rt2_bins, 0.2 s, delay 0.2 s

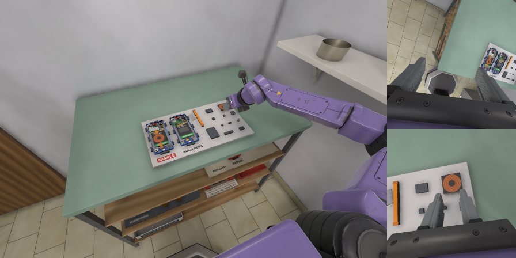R 583 -387 62, 62 1 -78, 1 -100 0, 32. L 506 338 385, 28 -18 -94, 17 -96 23, 94. Base. Head -22 48. Camera 123 -30 529, 62 -25 -74, -37 -93 0

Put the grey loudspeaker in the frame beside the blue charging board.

0 127 126 126 128 128 128 168 128 128 128 128 128 128 0 128 128 128 128 128
